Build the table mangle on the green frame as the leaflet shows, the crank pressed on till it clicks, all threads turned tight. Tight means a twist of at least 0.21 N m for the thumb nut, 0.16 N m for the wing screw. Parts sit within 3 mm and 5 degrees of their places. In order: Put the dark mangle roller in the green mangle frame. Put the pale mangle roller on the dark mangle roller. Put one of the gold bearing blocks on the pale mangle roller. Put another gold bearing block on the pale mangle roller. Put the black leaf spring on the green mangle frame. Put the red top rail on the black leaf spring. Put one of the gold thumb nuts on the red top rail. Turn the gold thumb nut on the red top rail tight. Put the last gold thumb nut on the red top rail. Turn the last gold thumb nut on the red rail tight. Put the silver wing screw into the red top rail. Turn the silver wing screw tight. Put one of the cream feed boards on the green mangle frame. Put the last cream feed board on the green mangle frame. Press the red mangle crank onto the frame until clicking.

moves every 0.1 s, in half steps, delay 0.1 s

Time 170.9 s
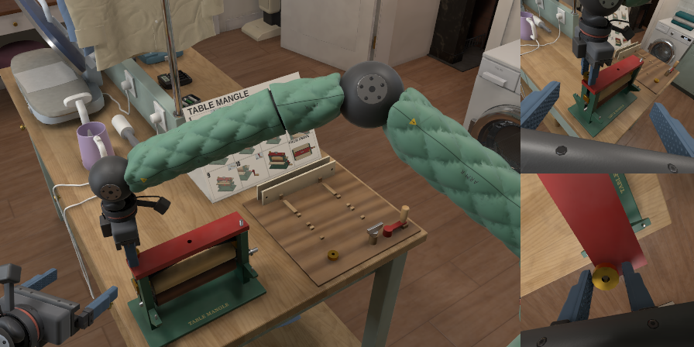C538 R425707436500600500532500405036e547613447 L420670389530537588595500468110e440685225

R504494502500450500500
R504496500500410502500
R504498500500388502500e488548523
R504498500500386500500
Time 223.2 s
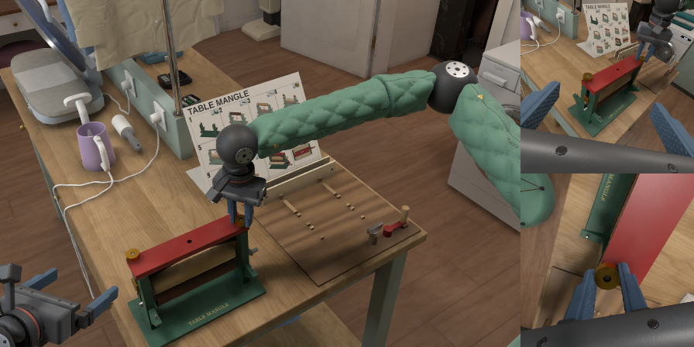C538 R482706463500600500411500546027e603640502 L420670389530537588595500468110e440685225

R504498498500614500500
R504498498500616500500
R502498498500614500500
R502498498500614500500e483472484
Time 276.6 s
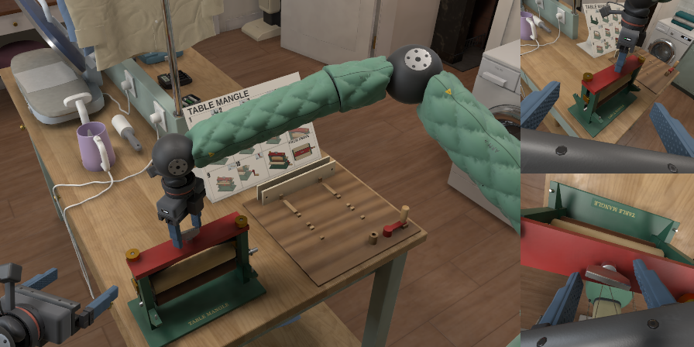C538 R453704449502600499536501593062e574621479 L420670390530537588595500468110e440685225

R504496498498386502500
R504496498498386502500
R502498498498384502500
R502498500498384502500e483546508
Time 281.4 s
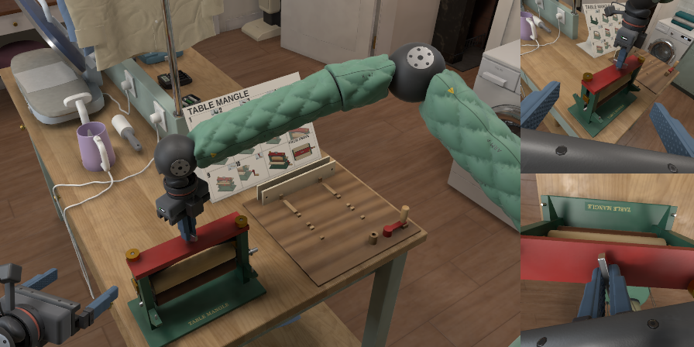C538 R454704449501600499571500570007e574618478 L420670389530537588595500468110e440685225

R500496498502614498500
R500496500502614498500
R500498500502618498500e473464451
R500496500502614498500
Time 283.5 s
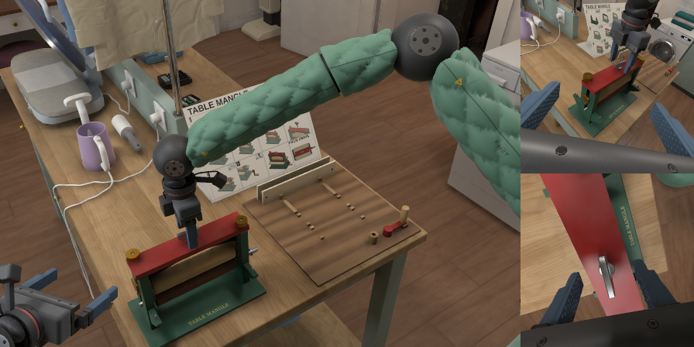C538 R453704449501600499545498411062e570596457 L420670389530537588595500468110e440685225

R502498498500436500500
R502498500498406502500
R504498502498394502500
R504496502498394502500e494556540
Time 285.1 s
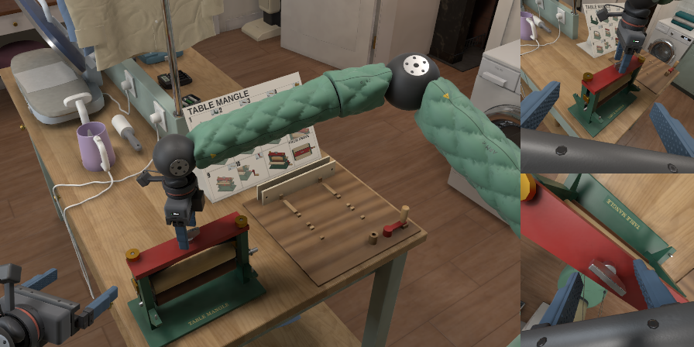C538 R453704449501600499504501600062e574626482 L420670389530537588595500468110e440685225

hold
R502496498500502502460
R504496500500502502460
R504498500500500500460
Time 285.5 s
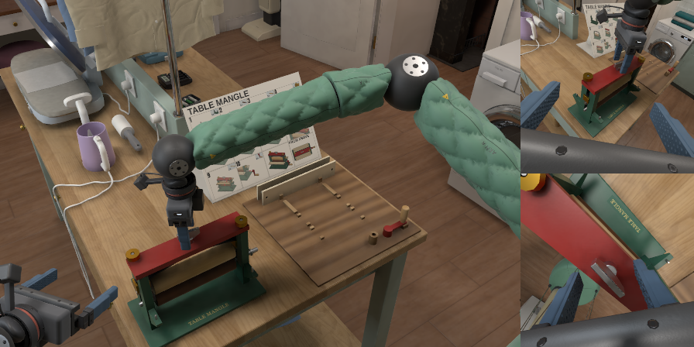C538 R453704449501600499498501600062e574626482 L420670389530537588595500468110e440685225

R504498500500500500460
R502498498500500500461
hold
R504496498
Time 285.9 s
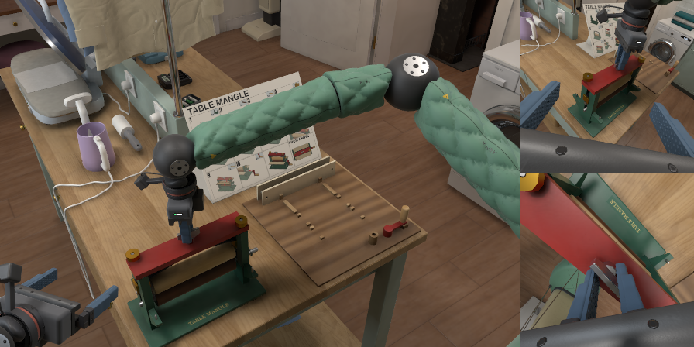C538 R453704449501600499499501600021e574626482 L420670389530537588595500468110e440685225

hold
R504496498500522500500
R504496498500562500500
R504496498500592500500
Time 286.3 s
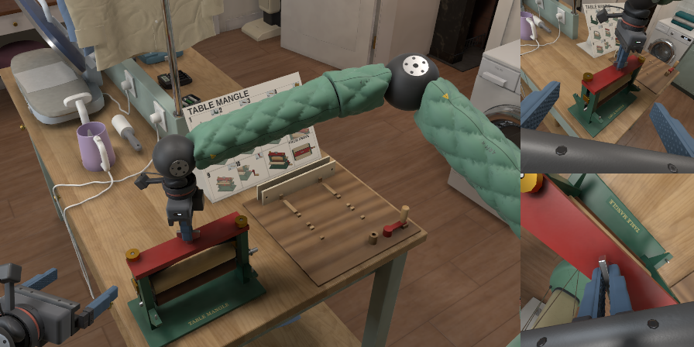C538 R453704449501600499504501600007e574626482 L420670389530537588595500468110e440685225

R502496496500600498500e479474472
R502496496500602498500
R502496496500602498500
R502496496500604498500
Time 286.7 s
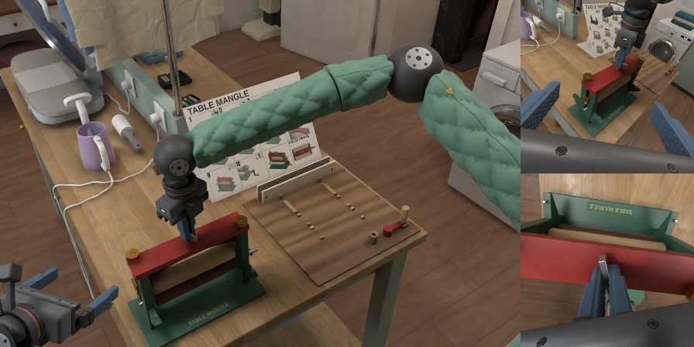C538 R453704450501600499566500575007e574618478 L420670390530537588595500468110e440685225

R502496496500604498500
R502496496500604498500e474470459
R503496494500604498500
R501496494502602496500
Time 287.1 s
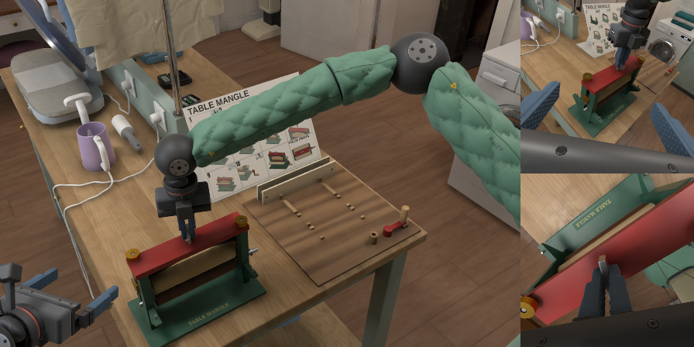C538 R454704450501600499599500510007e573610472 L420670390530537588595500468110e440685225

R501496494502602496500
R501496494502602498500
R498496496502604498500
R498496496500582498500
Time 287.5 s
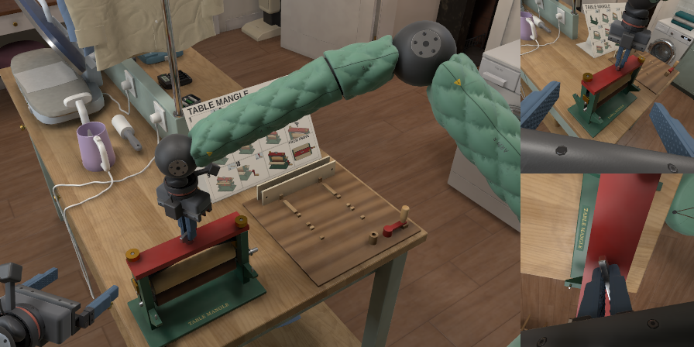C538 R454704450501600499581499441007e572602464 L420670390530537588595500468110e440685225

R498496496500540498500
R498496496500512498500
hold
hold
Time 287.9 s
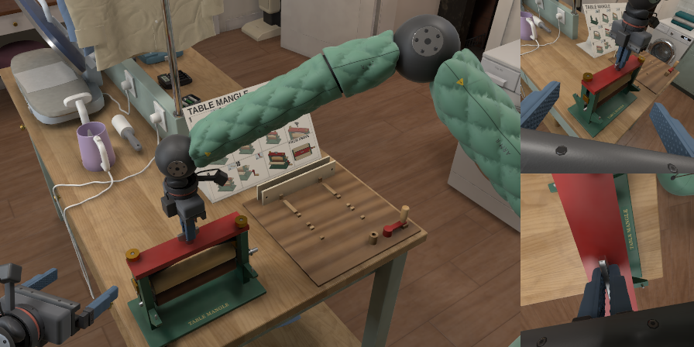C538 R454704450501600499554499416007e570597459 L420670389530537588595500468110e440685225

R498496496500508498500
R498496496500516498500
hold
hold
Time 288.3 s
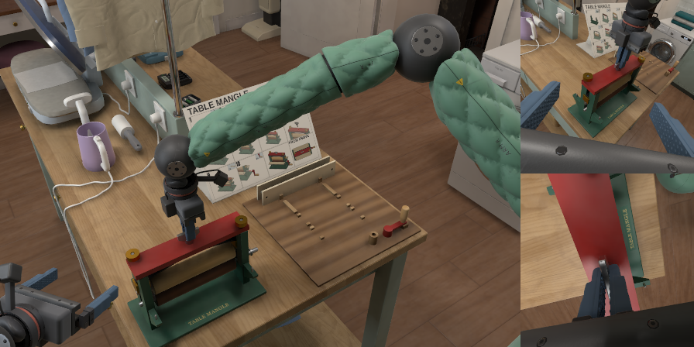C538 R454704450501600499550499413007e570597458 L420670389530537588595500468110e440685225

R498496496498502500500
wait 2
R496496496498508500500
R496496496500514500500
R496496496500512500500
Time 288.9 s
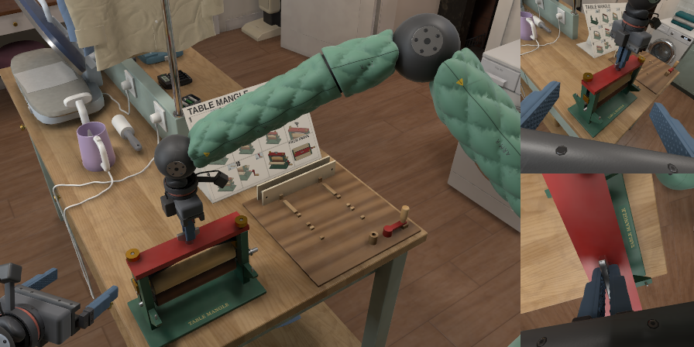C538 R454704450501600499546499411007e570596457 L420670389530537588595500468110e440685225

hold
hold
R498496498498510500500
R498496498498516500500
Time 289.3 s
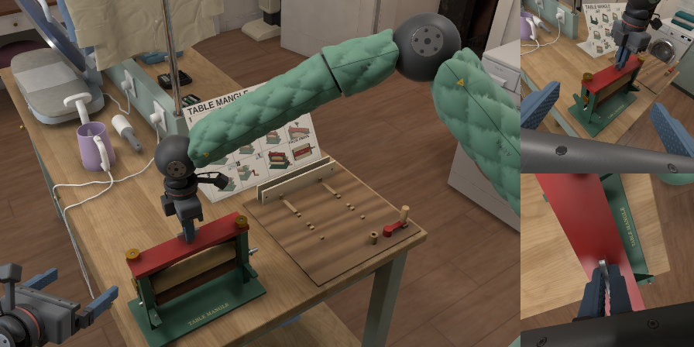C538 R454704450501600499542499409007e569596456 L420670389530537588595500468110e440685225

R498496498498512500500
hold
hold
R496496496500502500540
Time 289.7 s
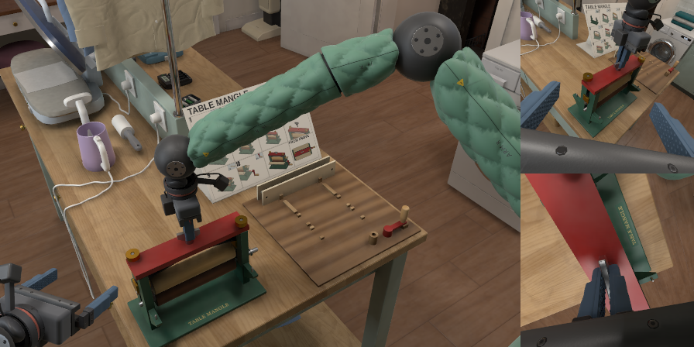C538 R454704450501600499536499407007e569595455 L420670389530537588595500468110e440685225

R496496496500502500540
R498496498498502500540
R504498500498502500532
hold
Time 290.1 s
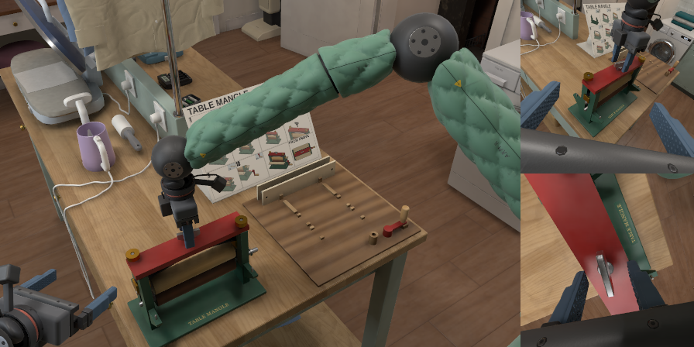C538 R453704449502600499535498406059e569595455 L420671389530537588595500468110e440685225

hold
R506496501500476500500
R504496498500434502500
R502498500498404502500
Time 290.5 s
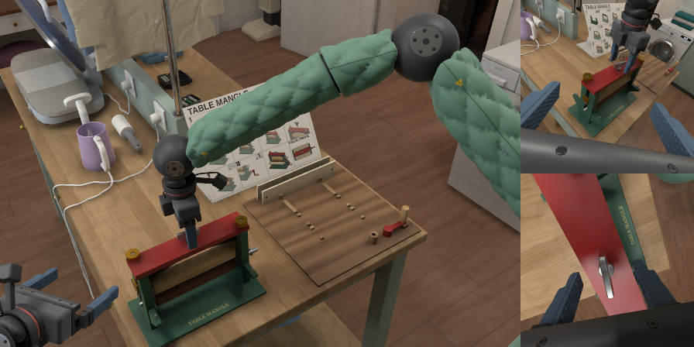C538 R453704449502600499546498411062e569596456 L420670389530537588595500468110e440685225

R502498500498394502500
R504498500500392502500
R504496498500392502500e492554537
R504496498498390502500
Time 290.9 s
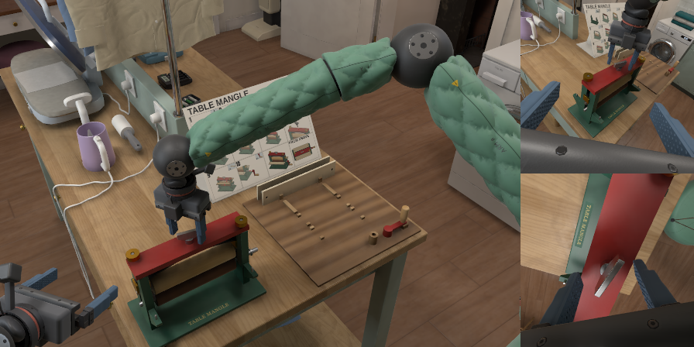C538 R453704449501600499595499468062e572605467 L420670390530537588595500468110e440685225

R504496498498394502500
R504498500500392502500
R502498498500392502500e486552523
R502498498498392502500
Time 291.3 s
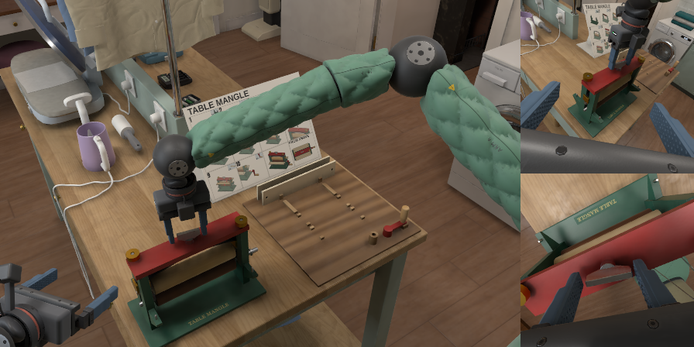C538 R453704449501600499589499545062e573614475 L420670389530537588595500468110e440685225

R504496498498394502500
R504498500498392502500
R504496500500392502500e485548515
R504498500500390502500
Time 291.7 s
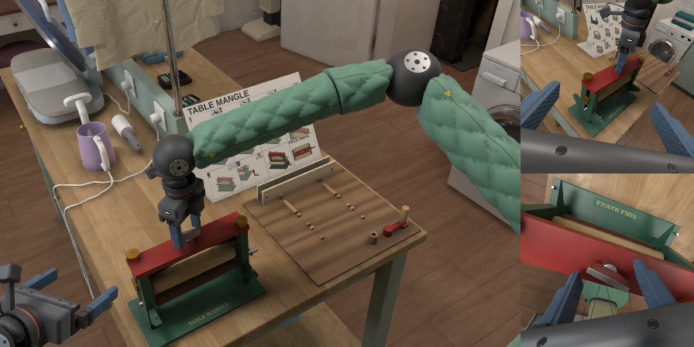C538 R453704449501600498532501595062e574623480 L420670389530537588595500468110e440685225

R502496498498392502500
R502498498498416502500
R502498498500456502500
R504496498500488500500
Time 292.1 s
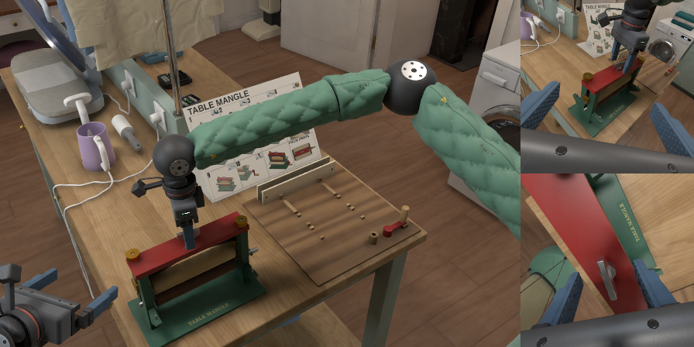C538 R453704449501600498467502594062e574630484 L420670389530537588595500468110e440685225

hold
R504496498500500500460
R504498500500500500460
R504498500500500500460
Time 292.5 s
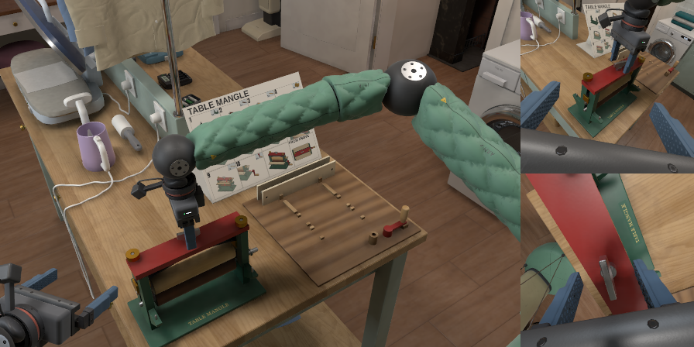C538 R453704449501600499465502594062e574631484 L420670389530537588595500468110e440685225

hold
hold
hold
R504496498500500500460
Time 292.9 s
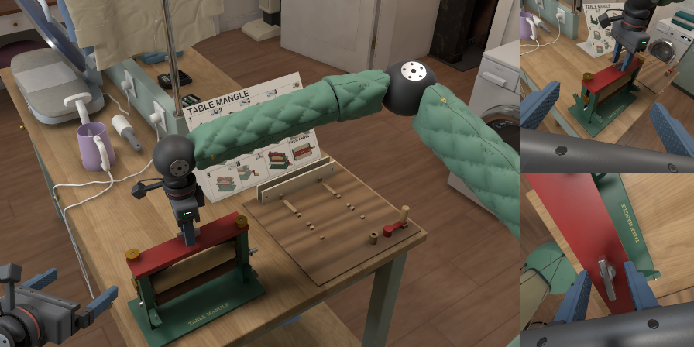C538 R453704449502600498465502594030e574631484 L420670389530537588595500468110e440685225

hold
R502496500
hold
hold
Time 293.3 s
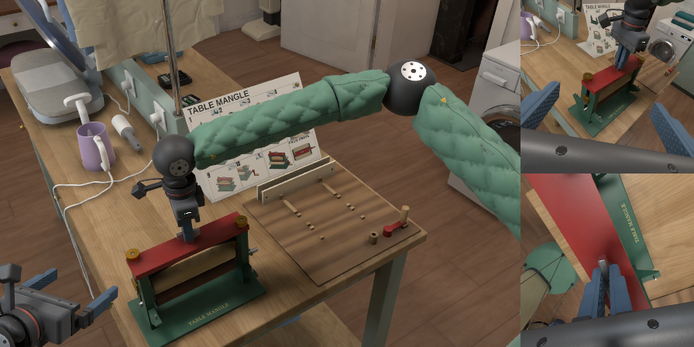C538 R453704449502600499465502594007e574631484 L420670389530537588595500468110e440685225

hold
R502496498500514500500
R502496498500536500500e485494487
R502496498500542500500
R504496498500528500500
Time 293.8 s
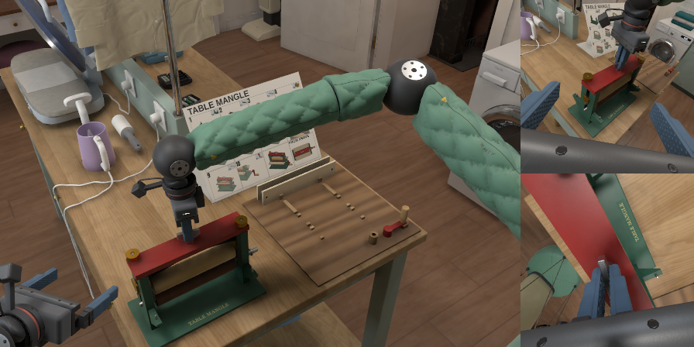C538 R453704449501600499473501596009e574629484 L420670389530537588595500468110e440685225

hold
hold
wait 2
R504496498498506500520
hold
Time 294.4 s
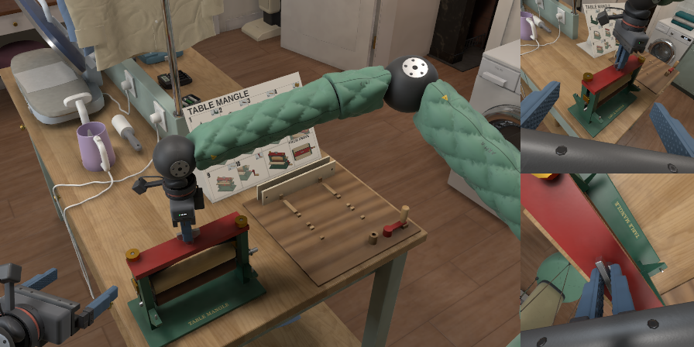C538 R453704449501600500483501598010e574628483 L420670389530537588595500468110e440685225

hold
hold
R504492502500504500484
R507468507500502498500
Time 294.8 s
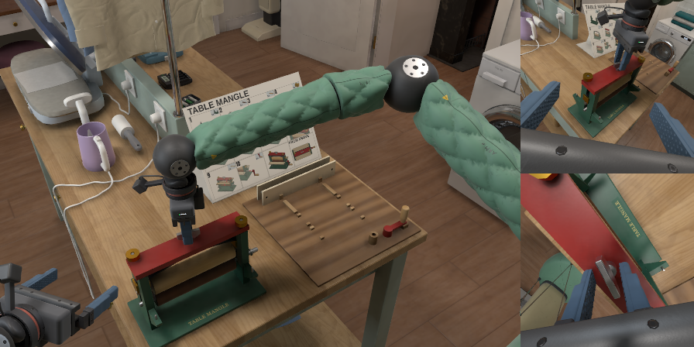C538 R453704449501600499485501599030e574628483 L420670389530537588595500468110e440685225

R516446518500500496500
R536458546503494492500
R557486576505492488500
R568514591506490484500
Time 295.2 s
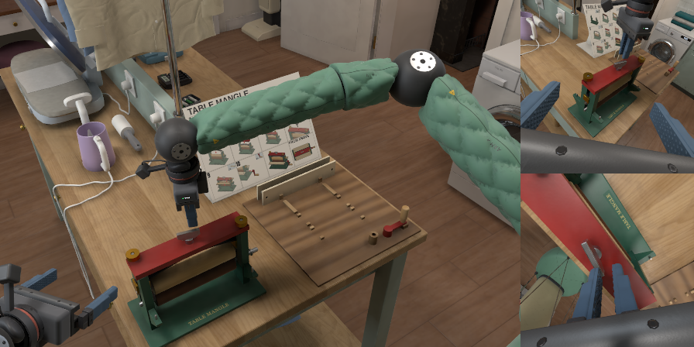C538 R458697456505600501483500598014e578625484 L420670389530537588595500468110e440685225

R569524595506490484500e522516520
R567528593506490484500e520516518
R566524589506490484500e520516518
R568524589508488485500
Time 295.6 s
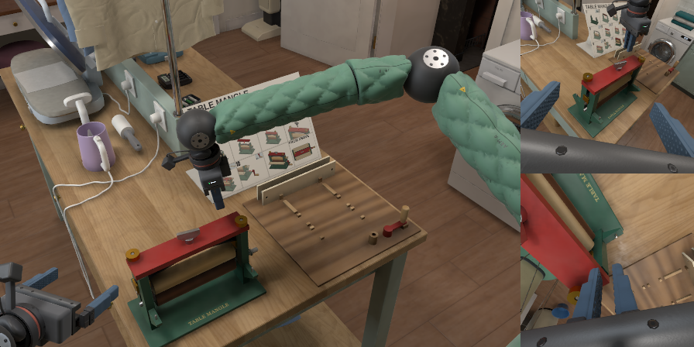C538 R471702476516599505476499597014e586626489 L420670390530537588595500468110e440685225

R566522589508488485500
R568524591508490485500
R567524593506490484500
R567524593506490484500e513516511
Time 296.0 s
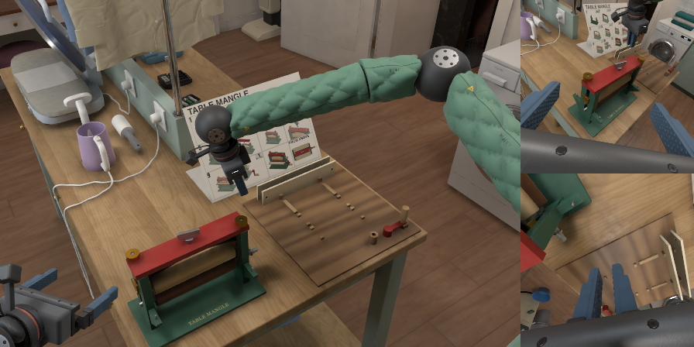C538 R484708495526596512468497595014e594628494 L420670389530537588595500468110e440685225

R566524591508490485500
R566522589508488483500
R566522589508488485500
R566524591508490485500
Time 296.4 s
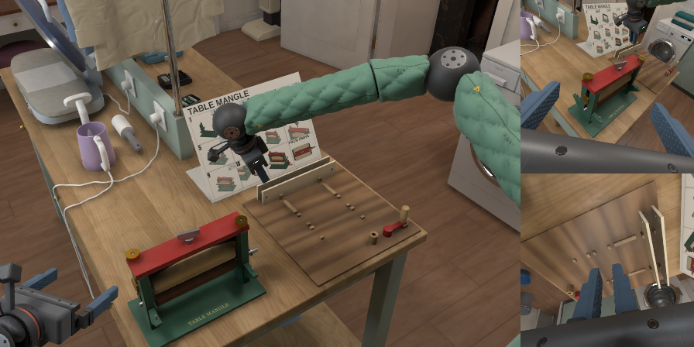C538 R497713514536592518460498592014e600630498 L420670389530537588595500468110e440686225

R567524593506490484500e507522511
R566524591506490484500e503520508
R566524591508488485500e503520508
R566524589508488485500e499522508
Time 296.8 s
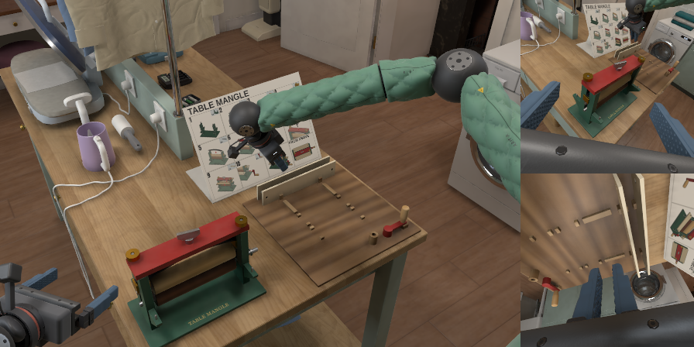C538 R510719534544586525453498588014e606632501 L420670389530537588595500468110e440685225

R564526587505490486500
R557536578505492486500
R548548567505492488500
R528562539
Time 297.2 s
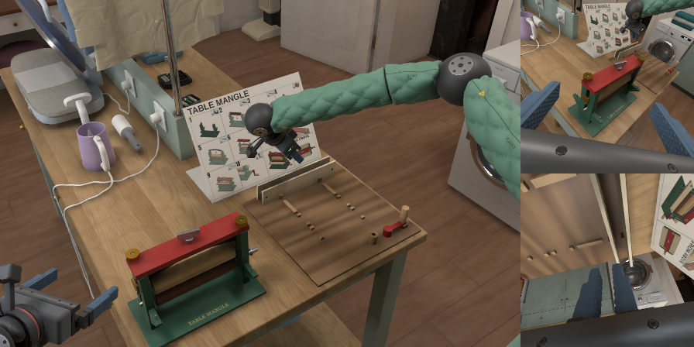C538 R522727552551580531447500585014e610636503 L420670389530537588595500468110e440686225

R515568515502498498500
R504546500
R502514498
hold
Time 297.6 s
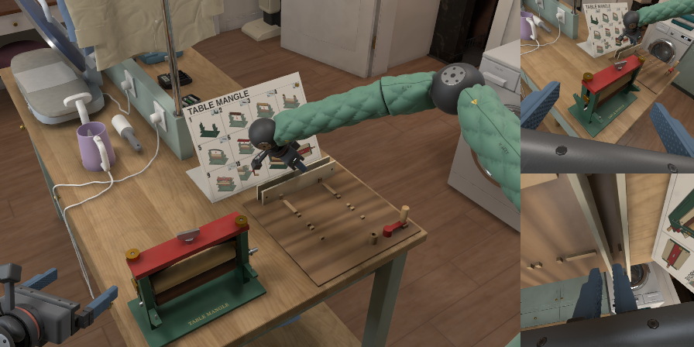C538 R524738556552579533446500584014e609643505 L420671390530537588595500468110e440686225

hold
hold
hold
R502526500
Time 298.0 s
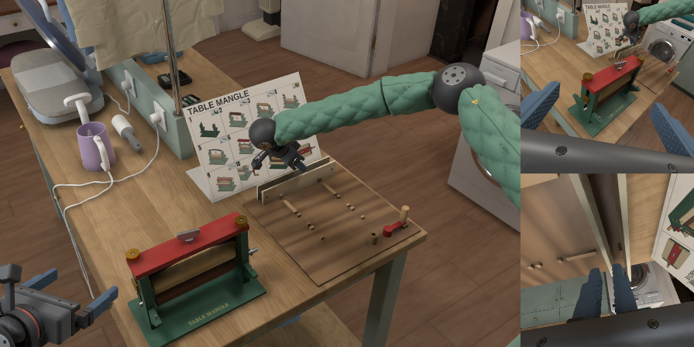C538 R524738555552579533446500584014e609643505 L420670389530537588595500468110e440686225

R502550500e477552506
R502558498e483568510
R504548500e487562509
R504530500
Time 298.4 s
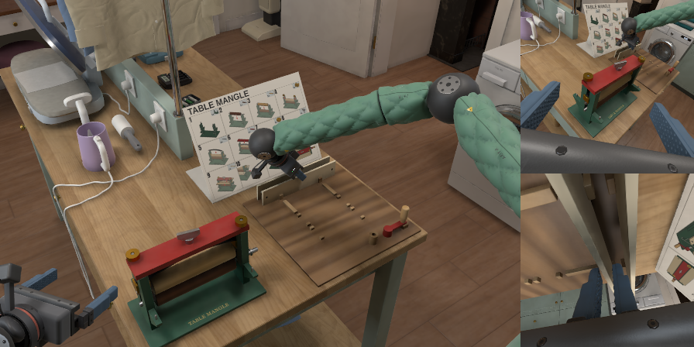C538 R524747555552579533446500584014e608650506 L420670389530537588595500468110e440685225

R504512498
hold
hold
R504498500500500500486
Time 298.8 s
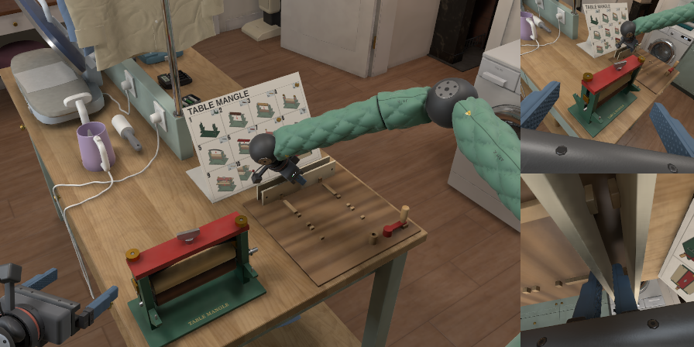C538 R524750555552579533446500584014e608653507 L420670389530537588595500468110e440686225

hold
hold
hold
R502496500
R502488498
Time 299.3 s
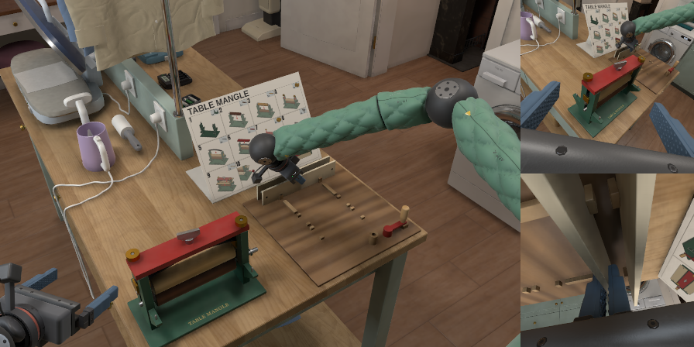C538 R524750555552579533446500584005e608653507 L420670389530537588595500468110e440686225

R502474498
R504442498
R504416500
R502398500
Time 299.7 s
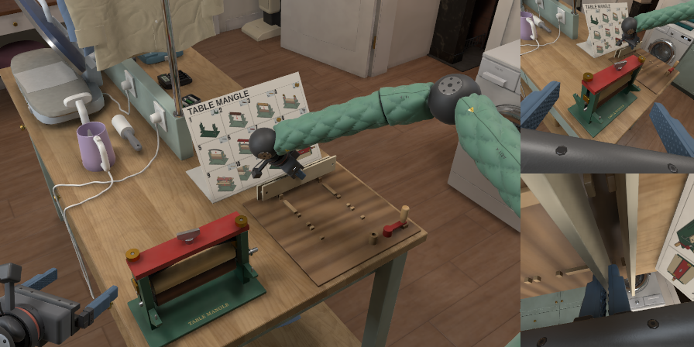C538 R524743555552579533446500584005e609651507 L420670390530537588595500468110e440686225

R502406498
R502438498
hold
hold
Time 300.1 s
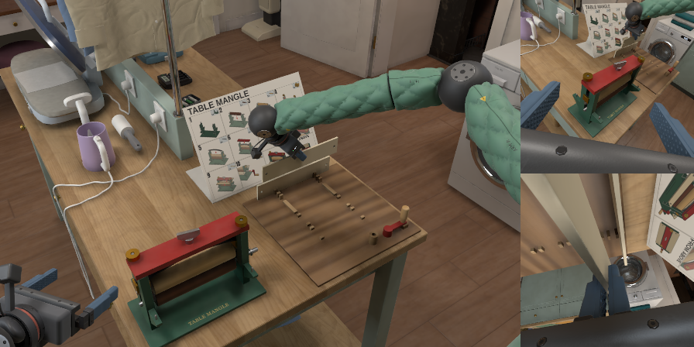C538 R524727555551579533446500584005e612642505 L420670389530537588595500468110e440686225

hold
hold
hold
hold
